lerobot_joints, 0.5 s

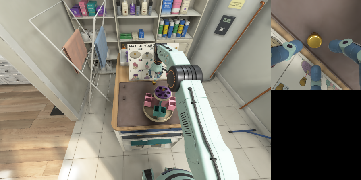R joints -1 59 41 0 73 -108, 676 10 930, 0 0 -100, -32 95 0, 45, tips 0 -31 147, 26 15 147, -27 15 147. Torso joints 286. Base. Camera 49 205 1533, 64 -4 -76, -6 -100 0
{"j1.pos": -0.9, "j2.pos": 59.1, "j3.pos": 41.0, "j4.pos": -0.1, "j5.pos": 73.0, "j6.pos": -108.1, "grip.pos": 32, "thumb_x.pos": 0.0, "thumb_y.pos": -31.1, "thumb_z.pos": 146.7, "index_x.pos": 26.3, "index_y.pos": 15.1, "index_z.pos": 147.0, "middle_x.pos": -26.6, "middle_y.pos": 15.4, "middle_z.pos": 146.7, "t1.pos": 285.7, "forward.pos": 0.0, "left.pos": 0.0, "turn_left.pos": 0.0}

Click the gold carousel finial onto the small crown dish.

{"j1.pos": -0.8, "j2.pos": 60.1, "j3.pos": 40.7, "j4.pos": -0.2, "j5.pos": 72.1, "j6.pos": -108.1, "grip.pos": 32, "thumb_x.pos": 0.0, "thumb_y.pos": -30.6, "thumb_z.pos": 146.4, "index_x.pos": 25.8, "index_y.pos": 14.7, "index_z.pos": 146.9, "middle_x.pos": -26.6, "middle_y.pos": 15.5, "middle_z.pos": 146.7, "t1.pos": 285.7, "forward.pos": 0.0, "left.pos": 0.0, "turn_left.pos": 0.0}
